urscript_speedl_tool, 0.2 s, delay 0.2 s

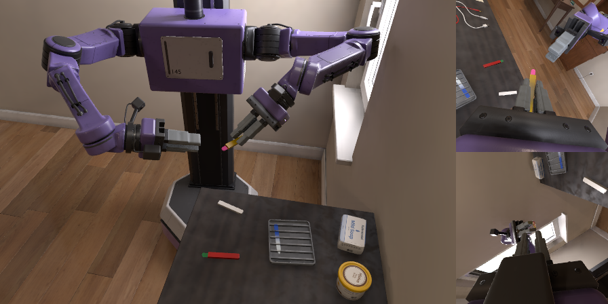R -85 488 612, 95 25 17, -29 92 25, 16. L 21 501 648, -72 60 -34, -62 -34 71, 13. Camera 735, -1 65 76, 100 1 0

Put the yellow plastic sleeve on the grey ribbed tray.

speedl(in_tool([-0.001, 0.004, -0.008, 0.00, 0.00, 0.00]), a=5) # right
rq_move(212) # right
speedl(in_tool([-0.070, -0.210, 0.074, 0.52, 0.01, -0.01]), a=5) # left
rq_move(255) # left
